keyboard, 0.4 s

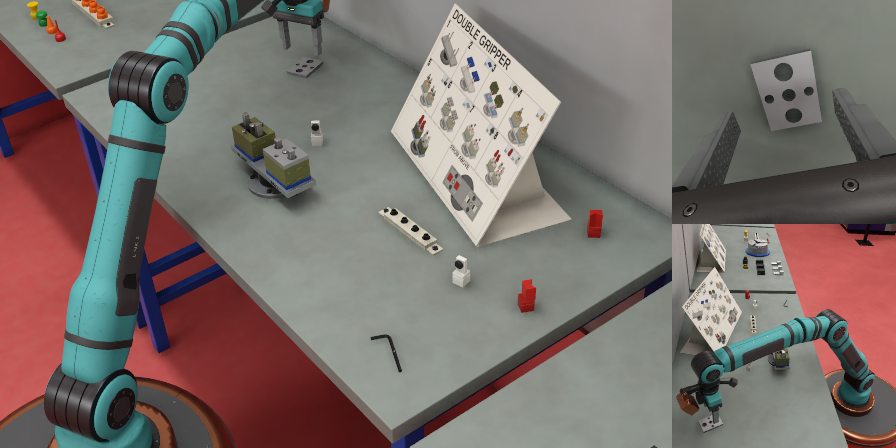R -166 1055 2028, 0 100 -1, -86 1 51, 76. Base. Camera 1119, -5 62 79, 100 8 0

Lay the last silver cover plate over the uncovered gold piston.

> f2 w1
